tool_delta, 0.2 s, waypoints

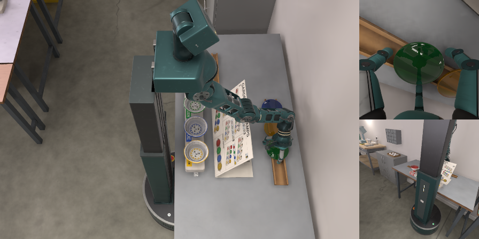R 465 1716 735, 0 100 0, 2 0 100, 123, tips 0 -70 153, 61 35 153, -60 35 153. Base. Camera 1741, -2 88 47, 100 3 0

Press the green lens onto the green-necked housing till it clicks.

R500500499500500500497t500504500i498499500m502499500 B500500500
